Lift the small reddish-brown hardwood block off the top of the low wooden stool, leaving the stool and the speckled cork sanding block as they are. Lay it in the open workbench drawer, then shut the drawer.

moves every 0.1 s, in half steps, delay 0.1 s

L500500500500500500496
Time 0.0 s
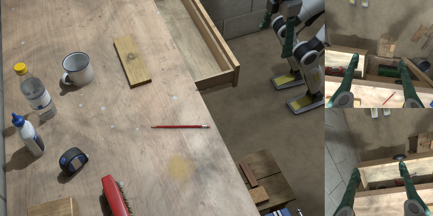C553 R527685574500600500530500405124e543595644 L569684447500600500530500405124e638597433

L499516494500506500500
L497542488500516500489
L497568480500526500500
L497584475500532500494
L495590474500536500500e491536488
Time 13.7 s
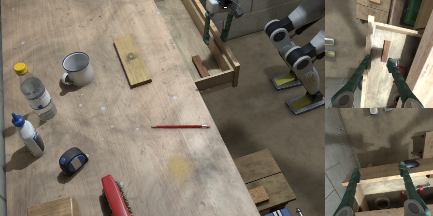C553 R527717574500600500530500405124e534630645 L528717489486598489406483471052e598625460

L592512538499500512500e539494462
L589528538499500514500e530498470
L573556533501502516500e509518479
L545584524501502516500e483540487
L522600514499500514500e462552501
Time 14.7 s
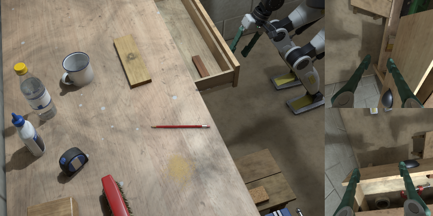C553 R527717574500600500530500405124e534630645 L551749500459590487414457473052e597641450

L475502493e503516490
L480500493e502508494
L485500493e502508494
L486500495e502502497
L478498493499500502500e502504497
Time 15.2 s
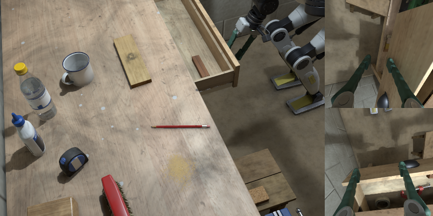C553 R527717574500600500530500405124e534630645 L546750498459590487414457473052e596645448

L472498491498500506500e498506499
L463498489497500510500e496508499
L455496486496500515500e496508499
L442496484494500518500e493510502
L430494479494500521500e493514502
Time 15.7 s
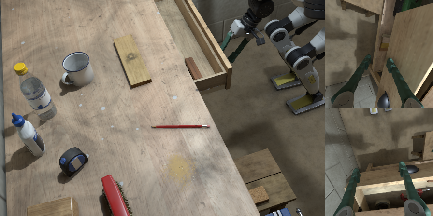C553 R527717574500600500530500405124e534631645 L538750496452586485418450474051e596647448

L418494475493500525500e496518499
L409496471491500528500e493526500
L400494469490500530500
L400494469491498531500
L403494469491500531500e496532499
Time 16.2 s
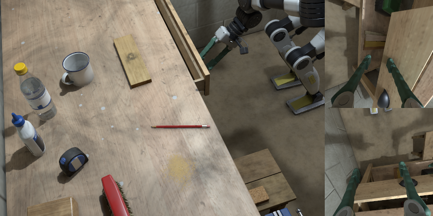C553 R527717574500600500530500405124e534630645 L515750489433572479432430479052e594653448

L403494469491500528500e493526500
L411494472492500527500e492524504
L423496476494500521500e491518506
L437496480497500513500e490508510
L453498486
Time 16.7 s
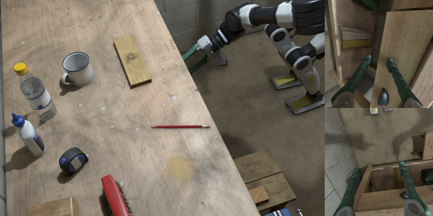C553 R527717574500600500530500405124e534630645 L491749481420553474449415484052e591661449

L467500490
L476500495
L487502497
hold
L500500500
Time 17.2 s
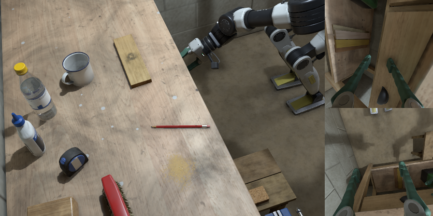C553 R527717574500600500530500405124e534630645 L484749479419552474450415484052e590662451

hold
hold
L522498507500500497500
L545496514501500496540
L565494520502500494540e515486484
L577494524503500490540e514484488
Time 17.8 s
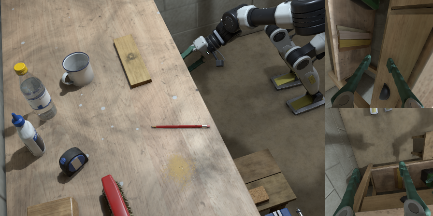C553 R527717574500600500530500405124e534630645 L491748481420554475448416484053e591661449

L581492526503500490540e512484491
L576494523503500490540e508482496
L559496518502500491540
L542498512500500493528
L521498506
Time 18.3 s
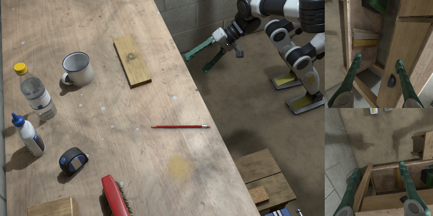C553 R527717574500600500530500405124e534630645 L510746487424561477442421482117e595657446

L506500502
hold
hold
hold
hold
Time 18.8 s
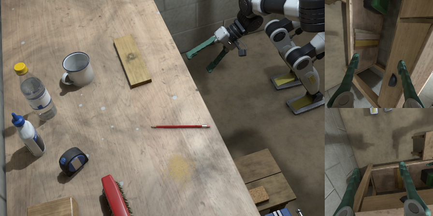C553 R527717574500600500530500405124e534630645 L512746488425562477441422482124e594656447

hold
hold
hold
hold
hold
